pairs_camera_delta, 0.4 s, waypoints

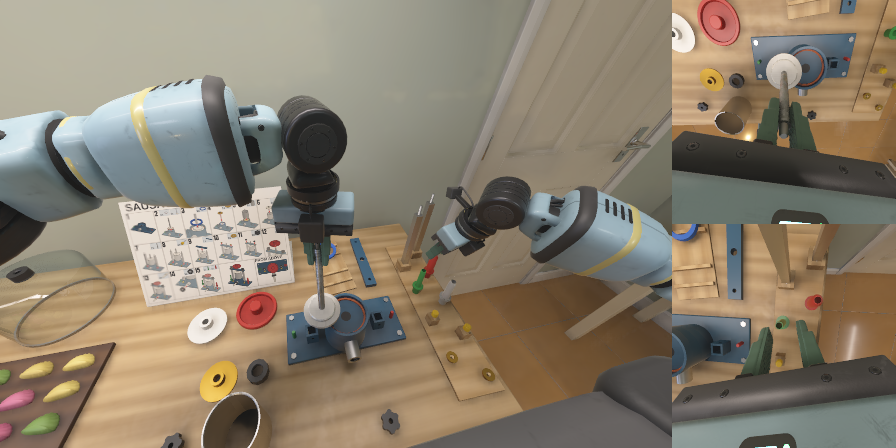R 255 69 565, -16 51 85, 89 -29 35, 30. L -31 57 389, 0 77 64, 100 4 -4, 13. Base. Head -12 40. Camera 1360, 0 -77 -64

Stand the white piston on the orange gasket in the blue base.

R: position x=+0 y=+0 z=-1 rotation rx=+0.0 ry=-0.1 rz=+0.0 | L: position x=+55 y=+3 z=+14 rotation rx=+0.3 ry=+0.1 rz=-0.1 grip=-13 | base forward=+0 left=+0 turn_left=+0.0 | head pan=-0.1 tilt=-0.1
